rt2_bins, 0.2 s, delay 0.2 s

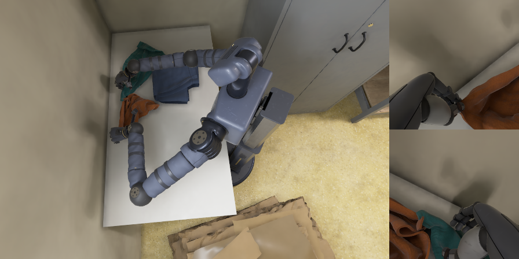R 701 40 853, -2 5 -100, 93 37 0, 42, tips 15 18 125, 21 75 126, 4 75 126, -13 76 121, -27 78 109. L 545 315 879, 18 3 -98, -89 -43 -18, 0, tips 24 -44 123, 23 -56 127, 6 -43 121, -12 -47 122, -28 -49 109. Base. Camera -16 444 2025, 17 -28 -94, -89 -46 -2

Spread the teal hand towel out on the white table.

0 128 127 134 128 128 128 144 128 128 128 128 128 128 128 128 128 128 128 128 128 128 128 128 128 128 128 128 128 255 128 128 128 128 128 128 128 128 128 128 128 128 128 128 128 128 128 128
